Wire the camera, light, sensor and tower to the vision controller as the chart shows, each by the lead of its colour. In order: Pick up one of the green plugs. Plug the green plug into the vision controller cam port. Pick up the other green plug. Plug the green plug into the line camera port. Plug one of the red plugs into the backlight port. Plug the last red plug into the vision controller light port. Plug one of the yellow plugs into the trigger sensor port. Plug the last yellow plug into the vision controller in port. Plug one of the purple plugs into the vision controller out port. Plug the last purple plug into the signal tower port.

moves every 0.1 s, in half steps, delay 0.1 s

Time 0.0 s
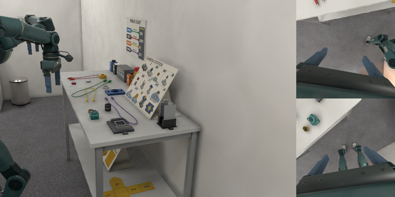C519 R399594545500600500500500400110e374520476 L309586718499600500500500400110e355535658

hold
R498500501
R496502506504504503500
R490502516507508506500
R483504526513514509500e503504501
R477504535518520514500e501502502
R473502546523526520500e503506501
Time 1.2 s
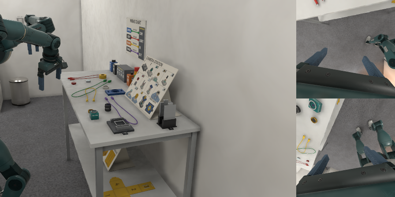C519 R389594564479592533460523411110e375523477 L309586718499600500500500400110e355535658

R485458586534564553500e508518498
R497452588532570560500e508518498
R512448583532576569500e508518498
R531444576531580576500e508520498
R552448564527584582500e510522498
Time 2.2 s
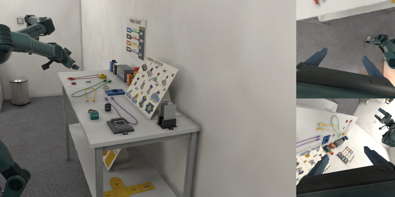C519 R405573598505532594428435526110e379533478 L309586718499600500500500400110e355535658

R593554467514588600500
R582572453511588599500e508526498
R568582437507588596500
R556588421502590590500
R546584401496592581500
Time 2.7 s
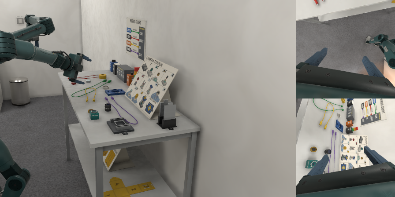C519 R428588589544546577535412533110e381539479 L309586718499600500500500400110e355535658

R536570388492588572500
R522552382489582562500
R507538384487574552500
R495526390484566547500
R482518400483560543500
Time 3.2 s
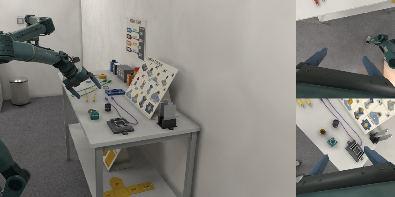C519 R435605560548581534588455483110e381539475 L309586718499600500500500400110e355535658

R472510412484554541500
R466504423487546537500
R465498435487540533500
R466494445487534528500
R469492457490526525500e494486496
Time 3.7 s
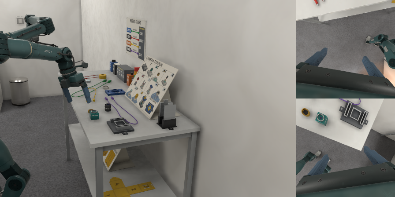C519 R428608537524597504582482445110e380537470 L309586718499600500500500400110e355535658

R473492466491520519500
R479494474493516514500
R486496484496510511500
R492498493498504505500
hold
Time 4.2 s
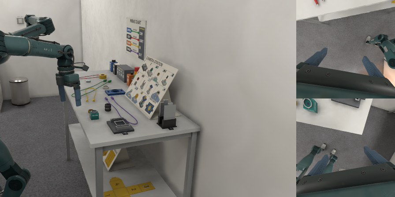C519 R421606529507600495573491432110e379535469 L309586718499600500500500400110e355535658

hold
hold
hold
Le505524506
Le507542510
Le505548511
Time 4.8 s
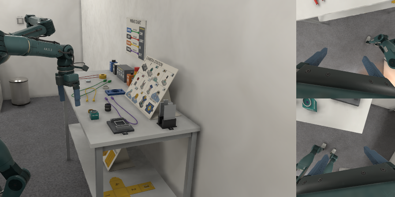C519 R420606528507600494573491432110e379535469 L309586718499600500500500400110e355537658

Le501548513
L503498501504500503500e507542506
L513488500511502510500e527532483
L526478499521502521500e548524460
L538466500530504530500e561532443
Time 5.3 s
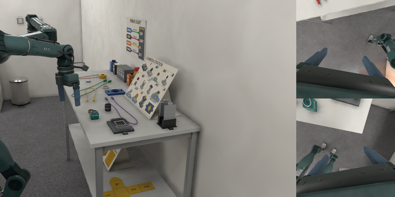C519 R420606529507600494573491432110e379535469 L310584718494600506499506400110e358548659

L542462500537506536500
L547466498542510542500
L554474492544514546500
L556480487544518548500
L552486484544520548500
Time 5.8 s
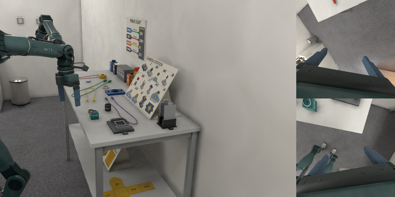C519 R420606528507600494573491432110e379535469 L323575717462582542482538409110e375563638

L546492481543522550500
L543494478542524551500
L537492476541526549500
L536488472541528549500
L534482469538528548500
